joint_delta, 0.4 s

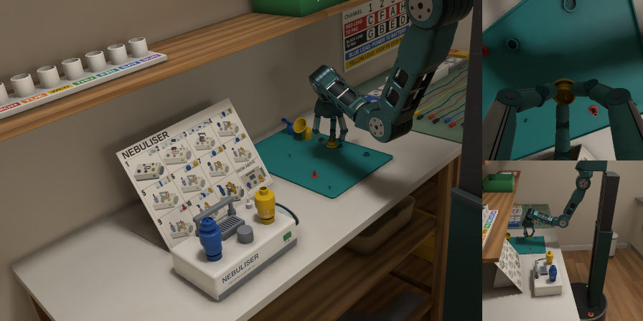R joints 0 17 93 -31 -82 -134, 518 -60 85, 0 -2 -100, -64 77 -2, 23, tips 0 -17 152, 19 11 152, -18 10 152. Torso joints 761. Base. Camera -641 886 827, 78 -41 -47, -52 -84 -13

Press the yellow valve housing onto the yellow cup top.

R375455657507402430485t500515493i479488488m522488487 B500500500
